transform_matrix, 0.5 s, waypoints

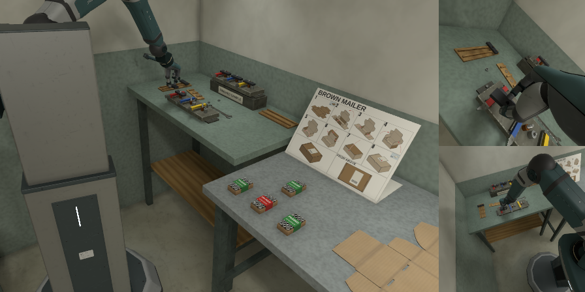R 451 -505 962, 9 2 -100, 50 -87 3, 9, tips 16 29 124, 16 61 125, 6 45 63. Base. Camera -1099 -54 1536, 79 -37 -50, -40 -92 4
matrix: 0.863 0.498 0.085 0.451 0.499 -0.866 0.018 -0.505 0.083 0.027 -0.996 0.962; gripper: 0.009; thumb: 0.016 0.029 0.124; index: 0.016 0.061 0.125; middle: 0.006 0.045 0.063
base: 0.000 0.000 0.000

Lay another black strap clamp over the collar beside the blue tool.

matrix: 0.915 0.397 0.073 0.382 0.398 -0.917 -0.004 -0.562 0.065 0.033 -0.997 0.947; gripper: 0.000; thumb: 0.018 0.045 0.120; index: 0.018 0.045 0.120
